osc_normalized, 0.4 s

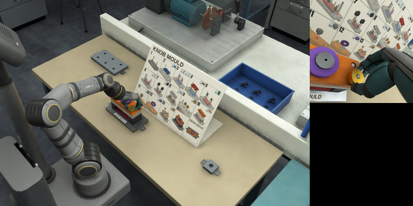R 376 112 115, 1 0 -100, 86 -51 1, 21, tips 9 23 104, 17 57 105, 3 55 104. Base. Camera -243 -663 1151, 49 50 -71, 72 -70 0

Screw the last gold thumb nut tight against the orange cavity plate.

[0.000, 0.000, -0.005, -0.003, -0.001, -0.222, 0.86, 0.000, 0.000, 0.000, 0.000, 0.000, 0.000, 0.000, 0.000, 0.000, 0.000, 0.000, 0.000]
